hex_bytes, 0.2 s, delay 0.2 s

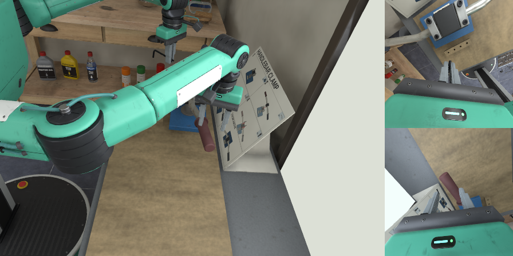R 118 482 584, 0 100 -1, -97 0 24, 52. L -21 471 904, 1 100 0, -58 0 -82, 5. Base. Camera 699, 8 65 75, 99 -13 0

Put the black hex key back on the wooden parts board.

8068008017F780032387F88F8E97F76B586A6DCFFF800800800
